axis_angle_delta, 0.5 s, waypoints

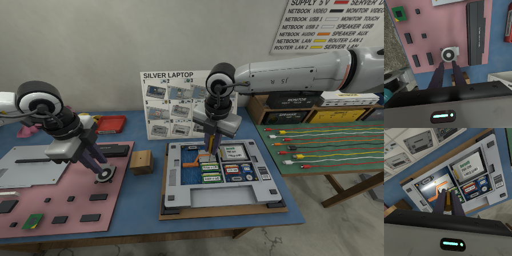R 450 -69 927, 0 -1 -100, -54 -84 1, 17. L 394 306 914, 0 0 -100, 100 5 0, 26. Base. Head 0 45. Camera 151 0 1332, 71 0 -71, 0 -100 0

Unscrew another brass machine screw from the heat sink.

right position: -0.1 0.2 -0.5; rotation: 0.01 0.00 1.00 67.1; gripper: 0.0
left position: 0.0 0.0 -0.1; rotation: 0.14 0.98 0.12 0.1; gripper: 2.6
base: 0.0 0.0 0.0
head: -0.1 0.0
